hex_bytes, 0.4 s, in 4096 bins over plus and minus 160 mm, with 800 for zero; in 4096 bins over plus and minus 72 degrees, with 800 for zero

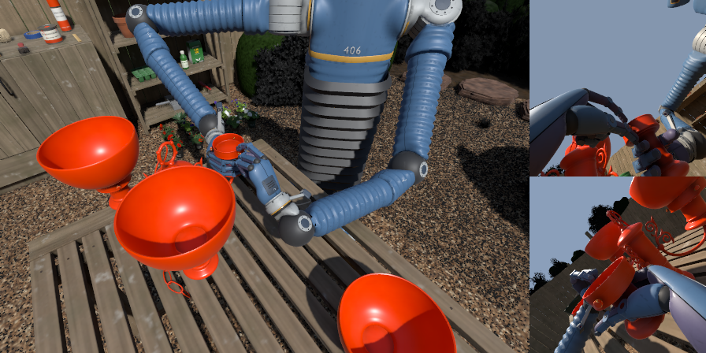R -78 495 564, 83 0 -56, -56 -1 -83, 27, tips 15 4 145, 22 51 142, 6 43 138, -11 56 139. L -80 451 530, -66 11 74, 10 99 -6, 9, tips 23 -22 145, 23 -62 142, 5 -31 67, -8 -29 61. Camera 651, -2 70 71, 100 3 0

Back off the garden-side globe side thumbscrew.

800801803800800800E4A8008008008008008008008008008008008007F97FA7F87FD7FC817EDF7F87EA8077F881A801800800800800800800
